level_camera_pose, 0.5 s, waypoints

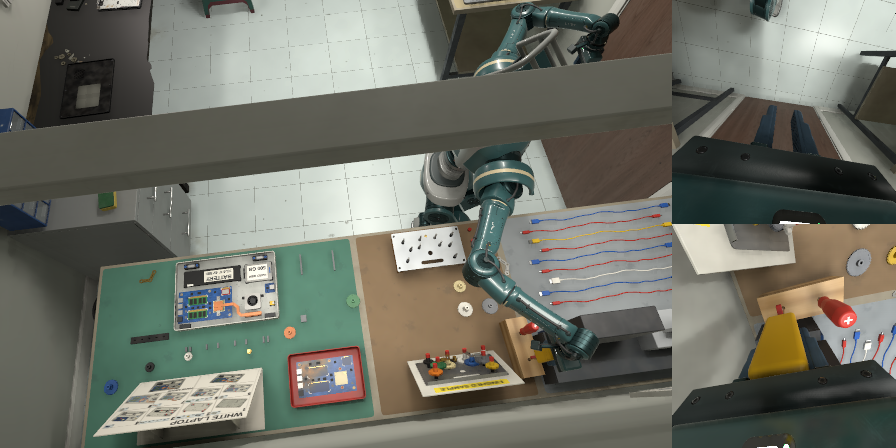R 586 1318 146, 3 100 0, -16 1 99, 42. L 868 1266 1172, 0 100 0, -6 0 100, 22. Base. Camera 1529, -3 92 40, 100 3 0
R647829287503600500484501599042 L717817543500600500494500600022 B500500500

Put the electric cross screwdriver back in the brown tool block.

R647842287503600500484501599032
